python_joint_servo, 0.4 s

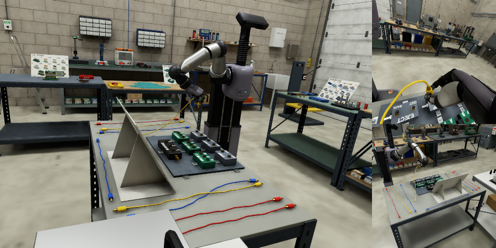R joints 130 14 -55 84 -127 105 64, 361 -358 240, -42 31 -85, 58 81 0, 2, tips 12 30 104, 13 52 105, 6 38 52, -8 36 47. Torso joints 828. Base. Camera 1603 -760 503, -92 26 -29, 24 97 8
arm.servo_j([2.274, 0.252, -0.968, 1.462, -2.209, 1.836, 1.109])
arm.gripper.move(0.002)
arm.move_thumb(0.012, 0.030, 0.104)
arm.move_index(0.013, 0.052, 0.105)
arm.move_middle(0.006, 0.038, 0.052)
arm.move_ring(-0.008, 0.036, 0.047)
torso.move(0.828)
base.move(0.000, 0.000, 0.000)

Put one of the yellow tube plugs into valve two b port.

arm.servo_j([2.080, 0.601, -0.777, 1.139, -1.954, 1.744, 1.701])
arm.gripper.move(0.001)
arm.move_thumb(0.014, 0.042, 0.100)
arm.move_index(0.015, 0.040, 0.101)
torso.move(0.826)
